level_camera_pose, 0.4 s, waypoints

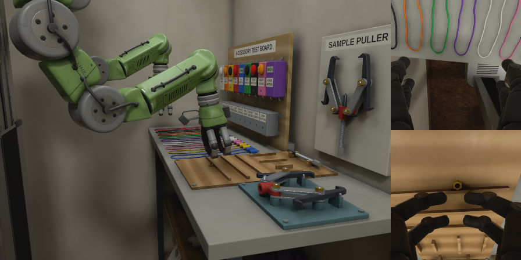R 63 228 821, 17 98 3, -20 0 98, 21, tips 19 -19 131, 18 18 131, -18 17 130, -18 -18 131. L -138 140 1200, 0 100 0, 31 0 -95, 126, tips 18 74 147, 18 -74 147, -18 -74 147, -18 74 147. Base. Camera 259, 0 18 98, 100 1 0
R516557455517598503480500598021t500500500i500500500m500500500r500500500 L466535550500600500531500405126t500500500i500500500m500500500r500500500 B500500500

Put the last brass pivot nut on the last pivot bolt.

R515558456517598504478500598020t500501500i500501500
